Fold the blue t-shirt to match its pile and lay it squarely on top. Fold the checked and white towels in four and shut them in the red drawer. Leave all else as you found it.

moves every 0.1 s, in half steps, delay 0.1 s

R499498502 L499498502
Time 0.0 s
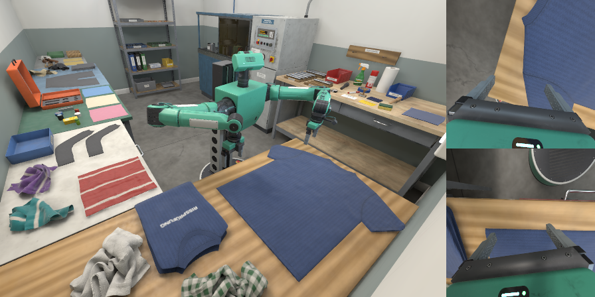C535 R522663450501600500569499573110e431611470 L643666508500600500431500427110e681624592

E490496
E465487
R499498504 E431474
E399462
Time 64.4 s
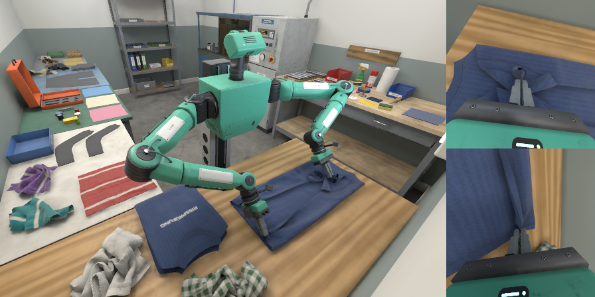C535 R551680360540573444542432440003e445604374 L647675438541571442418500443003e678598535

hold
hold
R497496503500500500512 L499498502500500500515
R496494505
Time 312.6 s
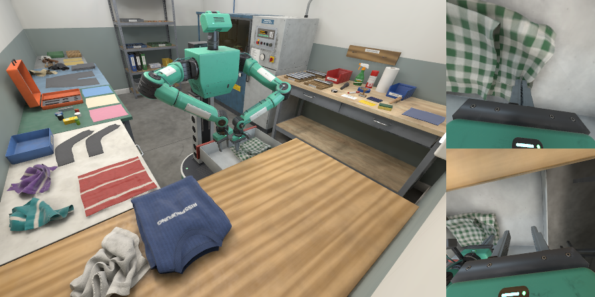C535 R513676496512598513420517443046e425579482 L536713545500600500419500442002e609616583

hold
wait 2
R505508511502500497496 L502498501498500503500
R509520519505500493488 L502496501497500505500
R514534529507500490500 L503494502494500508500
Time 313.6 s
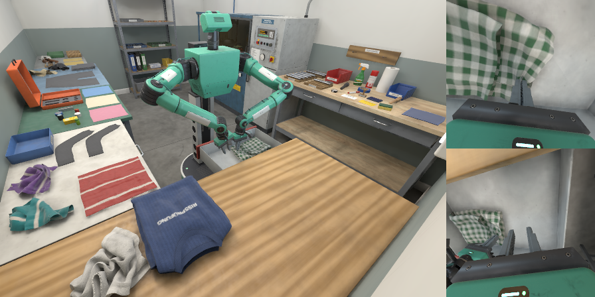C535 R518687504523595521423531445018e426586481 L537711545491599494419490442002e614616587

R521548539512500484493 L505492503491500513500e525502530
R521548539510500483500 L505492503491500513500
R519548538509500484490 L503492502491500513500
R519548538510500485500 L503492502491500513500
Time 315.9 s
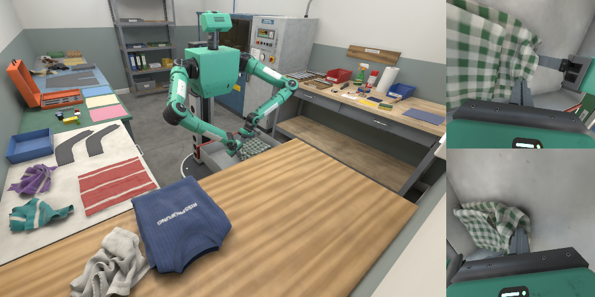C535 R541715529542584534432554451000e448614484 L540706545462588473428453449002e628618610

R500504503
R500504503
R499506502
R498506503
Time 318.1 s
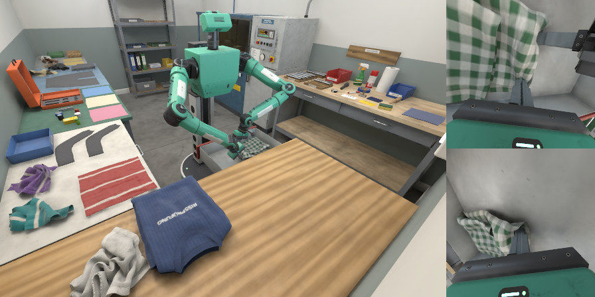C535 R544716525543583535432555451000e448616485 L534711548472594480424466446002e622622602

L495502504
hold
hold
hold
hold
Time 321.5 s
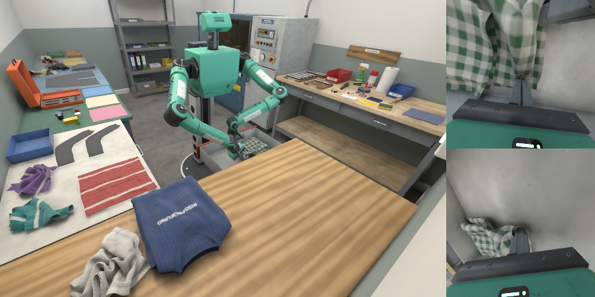C535 R545716523543583535433555451000e448616485 L529717550504600501418504442007e604623581

L490498493
L492498494500500500509
L492498494
L491500496500500500509
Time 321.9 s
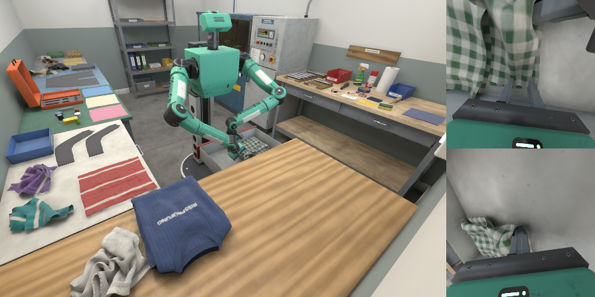C535 R545716523543583535433555451000e449616485 L527717548504600501418504442032e602623580

L491502496
L492502494498500499509
L492502494
L491502496500500500506
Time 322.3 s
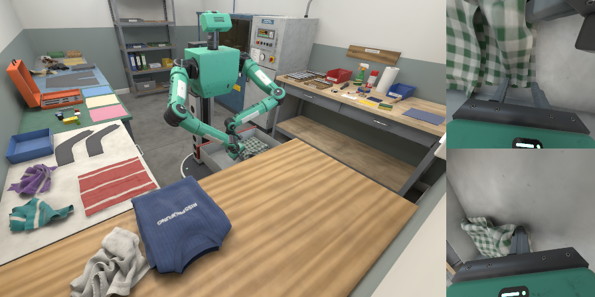C535 R545716523543583535433555451000e448616485 L525717547504600501418504442050e600624579

L492500497
L494500498
hold
hold
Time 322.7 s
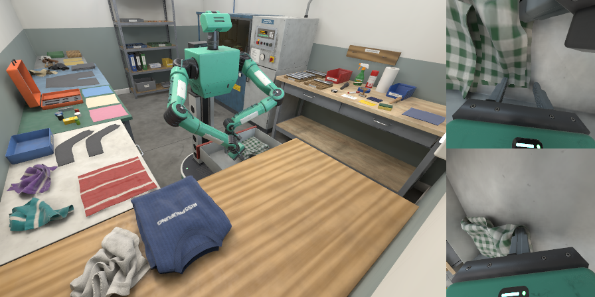C535 R545716523543583535433555451000e449616485 L523718546504600501418504442056e598625578

hold
R493498495499500504500
R484494488
R471490479
R464484475499502502510
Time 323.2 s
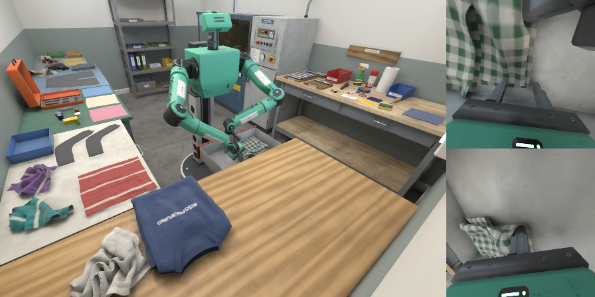C535 R544716522542584535432554451000e447616484 L523718546504600501418504442056e598625578

R471476479494502508509
R485470490488500516514e522452489
R500464500484498523500e550442489
R506462502482498526517e563446493
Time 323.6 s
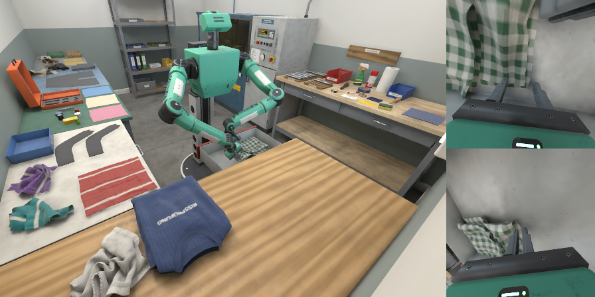C535 R538712518537587531428548450013e444609483 L523718546504600501418504442056e598625578

R507462505482500526500e561448497
R508464506482500526514
R518476513480500525500
R526490518480500525510
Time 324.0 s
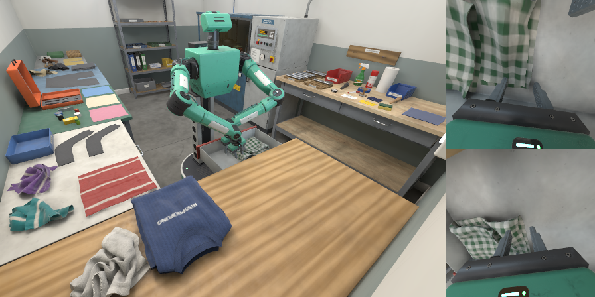C535 R539704518520596520422528445044e457598482 L523718546504600501418504442056e598625578

R527506521483500525500
R523514519486500520500
R514522512492500511500
R504524505
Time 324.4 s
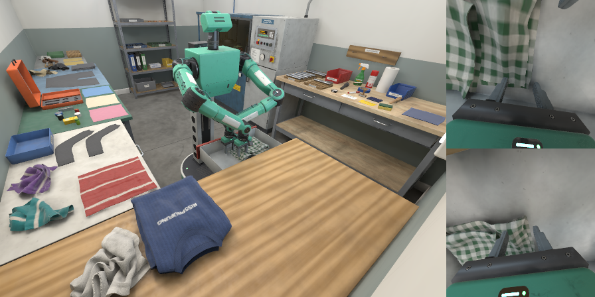C535 R544705521504600507419508442054e474596486 L523718546504600501418504442056e598625578

R499516502
hold
hold
hold
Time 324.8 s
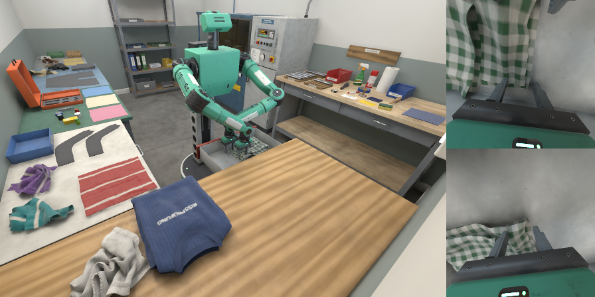C535 R545708522502600506418505442054e476598487 L523718546504600501418504442056e598625578

R499506502
R497514500
R496526502
R497530500
R496528502e508516506
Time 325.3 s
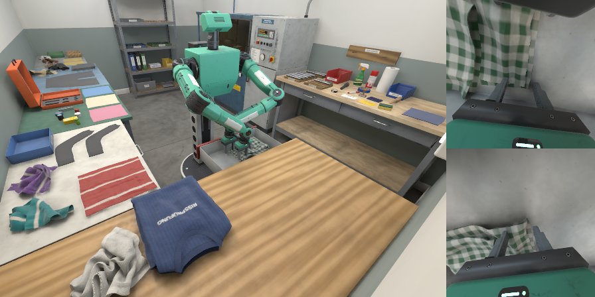C535 R545711522502600506419506442054e477600487 L523718546504600501418504442056e598625578

R496520499
R499510502
hold
hold
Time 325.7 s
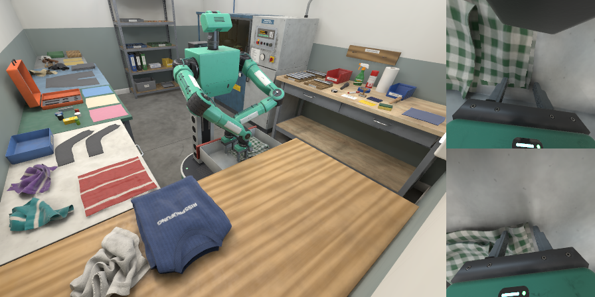C535 R544716522502600506418506442054e477603488 L523718546504600501418504442056e598625578

hold
L499500502
R499500502 L499502502
R499502502 L500504500
R499504502 L502506501
R499504502
R499504502 L502504501
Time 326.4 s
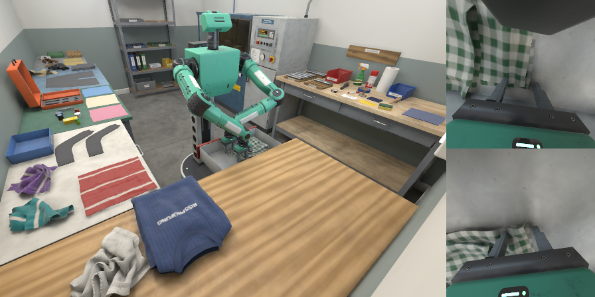C535 R544717522502600506418506442054e478603488 L523718546504600501418504442056e598625578

R500504500
hold
R502504501
hold
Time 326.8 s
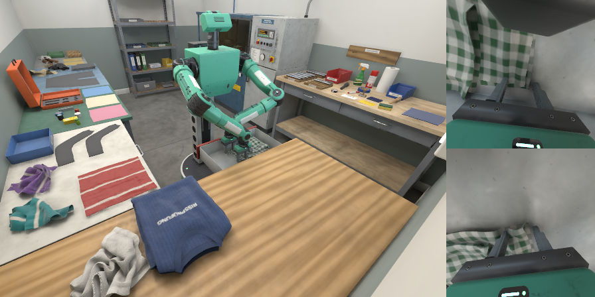C535 R544717522502600506418505442054e478604488 L523718546504600501418504442056e598625578

hold
R500504503501498498493 L502504501500498500493
R502502504 L503504502
R505502506501500498490 L504502505500500500493
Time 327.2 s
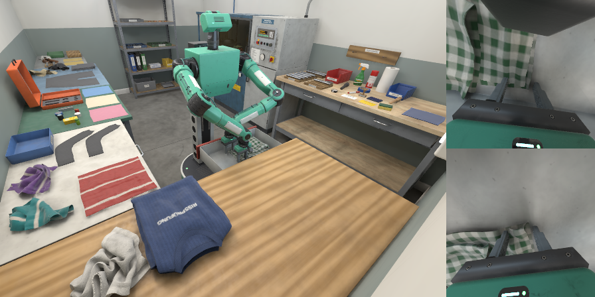C535 R544717522502600506418505442049e478604488 L523718546504600501419503442049e598625578

R509502509501500498500 L507502507
R507502507501500498494 L507504507498500499493
R507502507 L508504506
R505502506500500500493 L505504506500500500493
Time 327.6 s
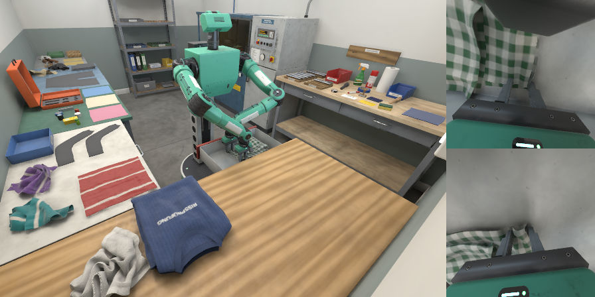C535 R545717522502600506419506442034e479604489 L524718547504600501419504442035e599625579

R505502506 L507504507
R504502505500500500494 L507504507500500500492
R504502505 L507502507
R504504505500500500493 L507504507499500502493
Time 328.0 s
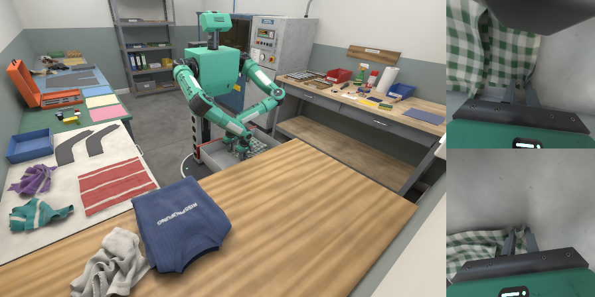C535 R547717523503600506419506442021e480605489 L526718547504600501419504442021e600625579

R505502506 L507504507
R504502508500500500493 L507504507500500500494
R507504510500500500493 L509504509
R509504509 L510504510500500500497
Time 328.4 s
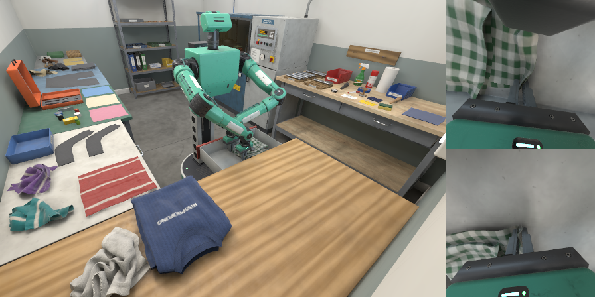C535 R548717524503600506419506442007e480605489 L527718548504600501419503442008e602625580

R505502506 L509504509
L505504506500500500497
hold
hold
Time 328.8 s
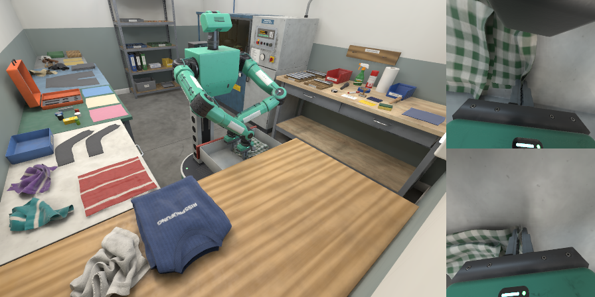C535 R549717525503600506419506442007e482605490 L528718549504600500419503442002e603624581

hold
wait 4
R499502502500500500497
hold
hold
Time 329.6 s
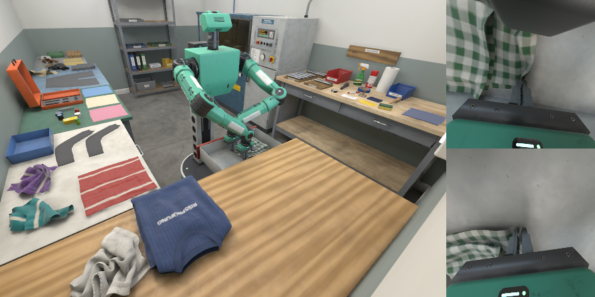C535 R549717525503600506419506442004e482605490 L528718549504600500419503442002e603624582

hold
R499502502499500502497
hold
hold
hold
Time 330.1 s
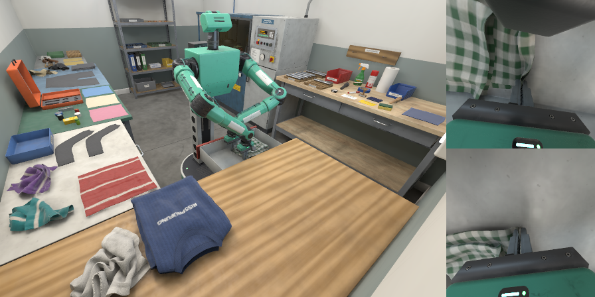C535 R549717525503600506419506442004e482605490 L528718549504600500419503442002e603624582

R497488500500496500500 L503490502500498500500
R498472499499494502500 L505474503500496497500
R500452497498494503500 L507452505498494499500
R502438501498494503500 L508436506498494499500
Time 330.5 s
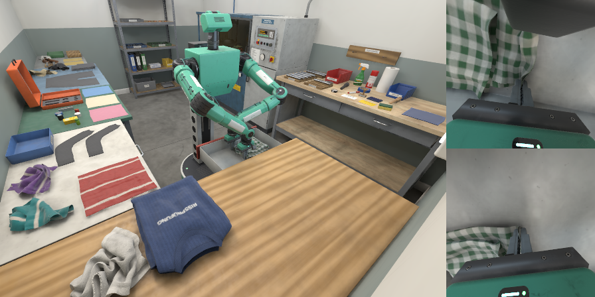C535 R549714525502600506420505440004e482603490 L529714549505600500420504441002e604623582

R506428502 L511430505498496499500e524454500
R509428504499500502500 L513430506
R511430505 L514430508499502502500
R513432506499502502500e507454500 L514432508
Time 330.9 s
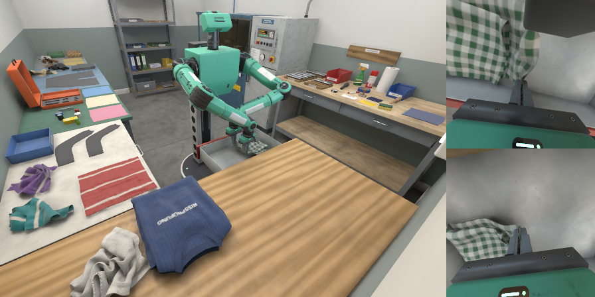C535 R550700525501600505421503439004e481594488 L531700550505600499421503439002e609615582

R513430506498502503500e509454501 L514432508499502502500
R513432506498504503500 L513432509499504502500
R510432507 L513432509
R510430507499502502500 L513432506e522452511
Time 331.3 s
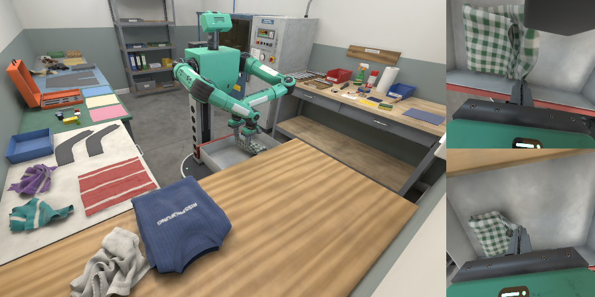C535 R553686526499600504420501440004e482585488 L534686552503600498419501441002e614607584

R509430504499502502500 L511432505500502500500
R508430503499502502500 L508430503499504502500
R500430500 L503430502
R493428495500502500500 L497430498
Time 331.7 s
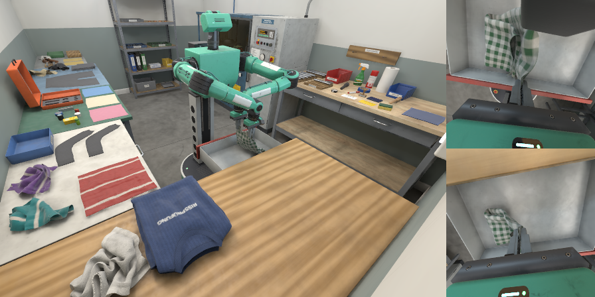C535 R555671527498600503419500441004e481577488 L537672553502600497418500442002e618597587

R489432492 L489432495
R486432492e484484498 L486432492e493456490
R486432492e474458499 L486432492
R486430492 L486430492
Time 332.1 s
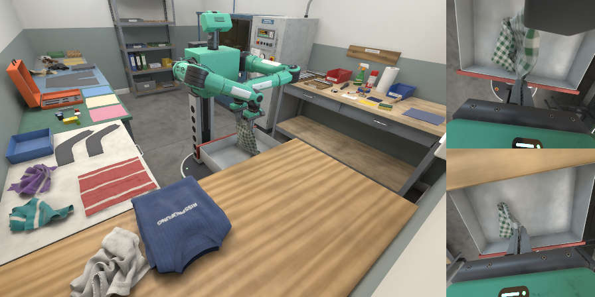C535 R553657525498600503419500442004e476569487 L535658551502600497418500442002e618589586

R489430492 L486430492
R487432494 L486430492
R487432494 L486432492
R486430492 L486432492
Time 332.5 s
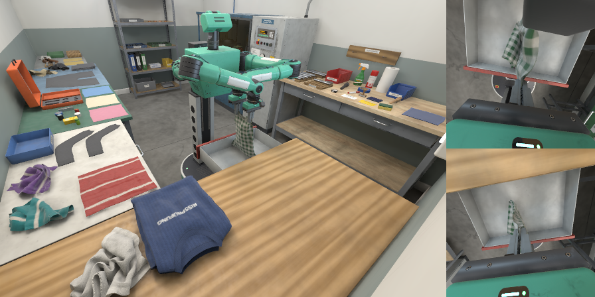C535 R550643523499600503419501442004e470560488 L532643549502600497418500442002e616580584

R486430492 L486432492
R484432491 L484432491
R481434489 L481434489
R477436484 L476436485e479462488
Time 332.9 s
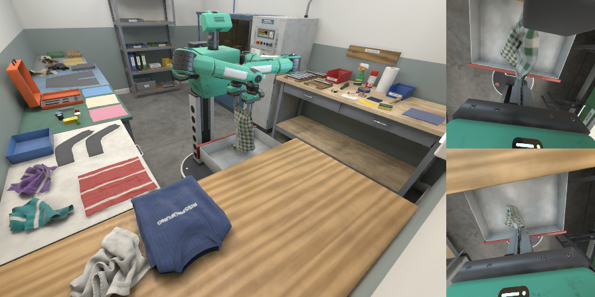C535 R547629521499600503419501442004e464554488 L529629547502600497418500442002e614573582

R472438480 L473438483e473458486
R469440481 L469440481e473468483
R468442480 L468440480e469474481
R469442481 L468442480e467470481
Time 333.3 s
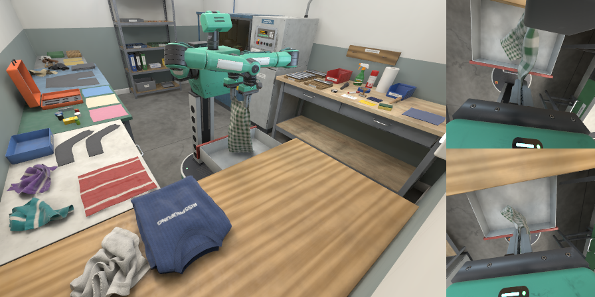C535 R541616517499600503419501442004e455549488 L523617543502600497418501442002e608565579

R469440481 L468442480
R468440480 L468440480
R468442480 L468442480
R468442480e464482509 L468442480
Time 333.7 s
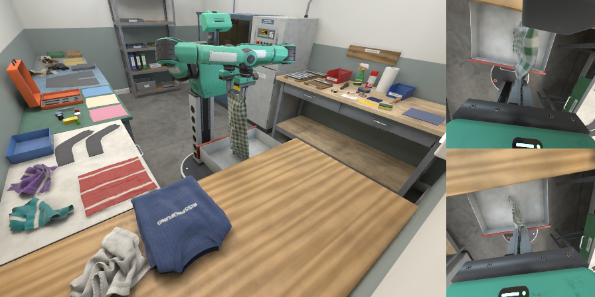C535 R535604512499600503419501442004e446545489 L517604538502600497418501442002e601558575

R469440481 L469442481
R471442482 L468442482
R476452485 L476452485
R483466490 L483466490
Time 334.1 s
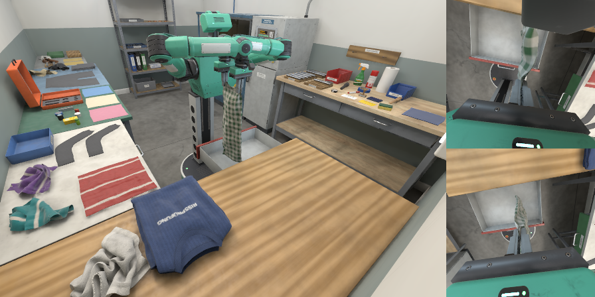C535 R528593508499600503419501442004e438541491 L510593534502600498418501442002e593552573

R492480497 L492482497
R499492502
hold
L500498503
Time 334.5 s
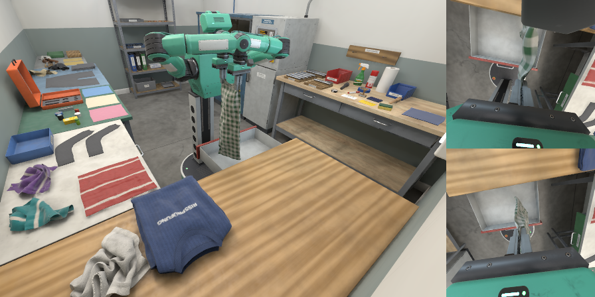C535 R526589506498600503419500442004e436540491 L508590533502600497418500442002e590549572

hold
hold
R500498503
hold
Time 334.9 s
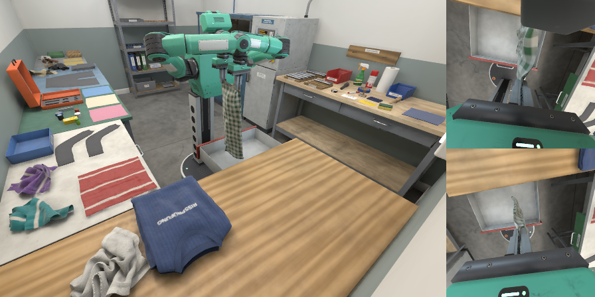C535 R526590506498600503419500442004e436540491 L508590532502600497418500442002e590549572

hold
hold
hold
hold
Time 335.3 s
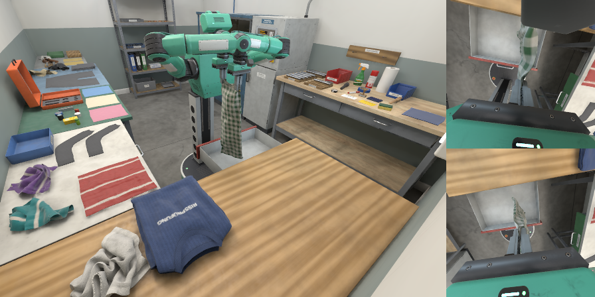C535 R526590506498600503419500442004e436540491 L508590532502600497418500442002e590549572

hold
hold
hold
hold
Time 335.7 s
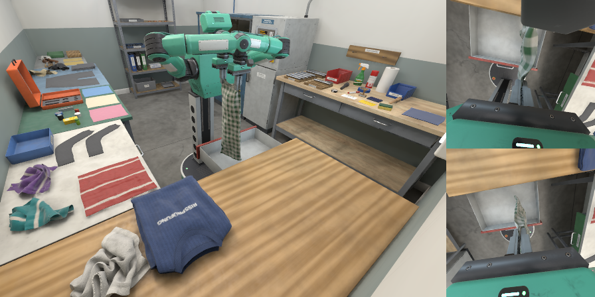C535 R526590506498600503419500442004e436540491 L508590532502600497418500442002e590549572

hold
hold
hold
hold
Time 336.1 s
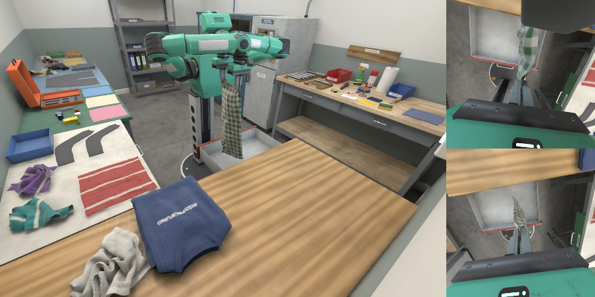C535 R526590506498600503419500442004e436540491 L508590532502600497418500442002e590549572

hold
hold
hold
hold
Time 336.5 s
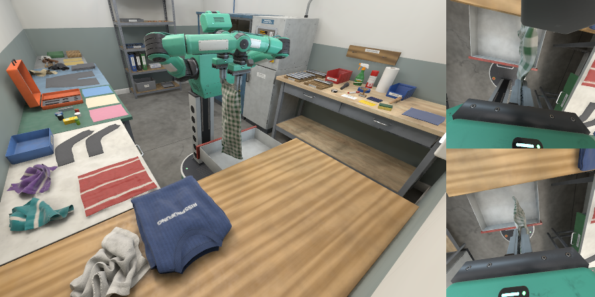C535 R526590506498600503419500442004e436540491 L508590532502600497418500442002e590549572

hold
hold
hold
hold
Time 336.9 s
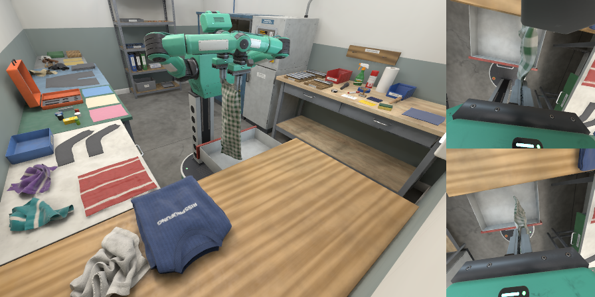C535 R526590506498600503419500442004e436540491 L508590532502600497418500442002e590549572

hold
hold
hold
R499510502 L499512502
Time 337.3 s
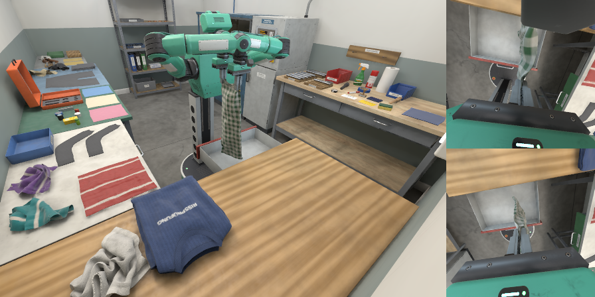C535 R526590506498600503419500442004e436540491 L508590532502600497418500442002e590549572

R496526499 L496526499
R492544497 L492542497
R491554499 L490552497
R498558503 L496558502
